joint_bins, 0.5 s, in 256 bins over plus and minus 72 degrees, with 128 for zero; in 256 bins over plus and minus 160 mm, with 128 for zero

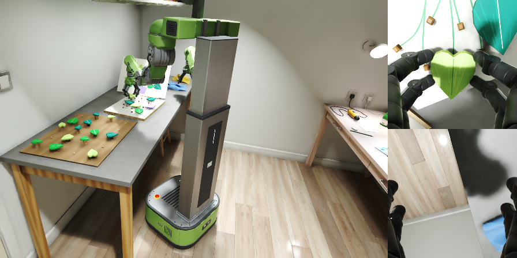R joints 35 -20 86 50 113 156 64, 410 -430 135, 0 1 -100, 97 24 0, 126, tips 18 -74 147, 18 74 147, -18 74 147, -18 -74 147. L joints -22 37 20 45 134 128 61, 608 -18 60, 0 0 -100, 10 99 0, 46, tips 18 32 146, 18 -30 146, -18 -30 146, -18 31 146. Torso joints 694. Base. Camera -816 1071 714, 53 -72 -45, -77 -63 10

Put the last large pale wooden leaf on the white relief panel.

128 128 128 128 128 128 128 255 128 128 128 128 128 128 128 128 128 128 128 128 128 127 128 128 128 128 127 63 128 128 128 128 128 128 128 128 128 128 128 128 128 128 128 128
